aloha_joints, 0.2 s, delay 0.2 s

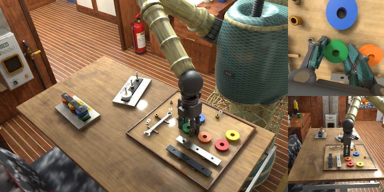R joints 132 12 57 110 -54 -60 77, 602 109 877, 0 0 -100, 2 100 0, 49. Torso joints 455. Camera 1128 587 1653, -43 -63 -64, -78 62 -9
[2.295, 0.204, 0.993, 1.919, -0.946, -1.050, 1.344, 0.44, 0.455]

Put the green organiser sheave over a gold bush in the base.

[2.324, 0.225, 1.015, 1.912, -0.914, -1.091, 1.322, 0.37, 0.453]
